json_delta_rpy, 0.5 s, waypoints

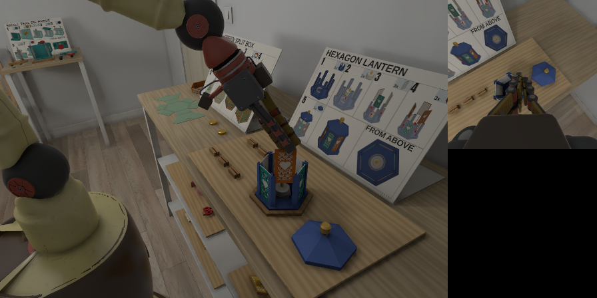R 486 -311 191, 43 -33 -84, -60 -80 0, 1. Camera 131 -685 496, 42 75 -52, 85 -53 -8

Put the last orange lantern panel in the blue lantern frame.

{"arm": {"position": {"x": -0.1, "y": -0.6, "z": -59.9}, "grip": 0.00}}
